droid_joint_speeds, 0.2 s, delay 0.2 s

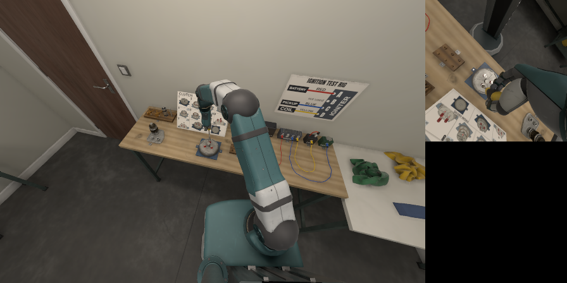R joints -23 47 75 59 -147, 635 205 276, 58 -11 -81, -79 14 -59, 29, tips 16 26 122, 24 66 125, 5 76 125. Torso joints 833. Base. Head 1 54. Camera 12 174 925, 59 1 -81, 2 -100 0

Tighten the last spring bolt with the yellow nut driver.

[0.00, 0.24, -0.46, 0.21, 1.93, 0.87, 0.000, 0.000, 0.000, 0.000, 0.000, 0.000, 0.000, 0.000, 0.000, 0.000, 0.000, 0.000, 0.00, 0.00, 0.00]
